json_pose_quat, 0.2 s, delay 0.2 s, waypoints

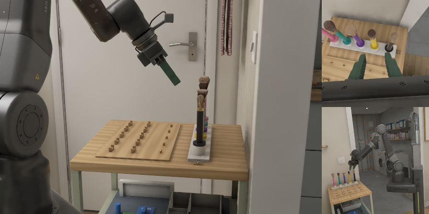R 565 114 216, 49 -32 -81, -54 -84 0, 38. Base. Camera -149 -686 416, 62 74 -25, 77 -64 0
{"arm": {"position": [0.565, 0.114, 0.216], "rotation": [0.087, 0.912, -0.270, 0.297], "gripper": 0.038}, "base": [0.000, 0.000, 0.000]}

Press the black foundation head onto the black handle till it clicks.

{"arm": {"position": [0.572, 0.136, 0.241], "rotation": [0.094, 0.907, -0.268, 0.310]}}
